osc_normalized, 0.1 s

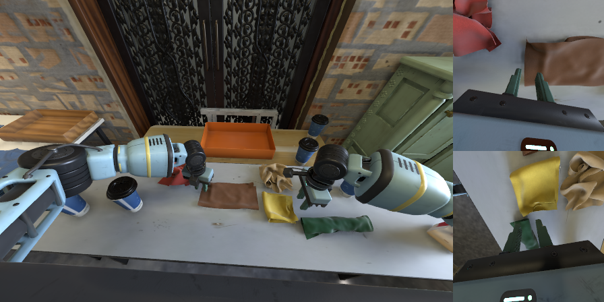R 424 -248 130, -2 0 -100, 100 -2 -2, 30. L 503 132 59, -1 -1 -100, -24 -97 1, 30. Base. Head 3 45. Camera 161 4 630, 71 4 -71, 5 -100 0

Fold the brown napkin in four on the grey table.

[-0.032, -0.037, 0.007, -0.001, 0.001, 0.013, 0.45, -0.008, -0.001, -0.013, -0.009, -0.005, 0.103, 0.46, 0.000, 0.000, 0.000, 0.000, 0.000]
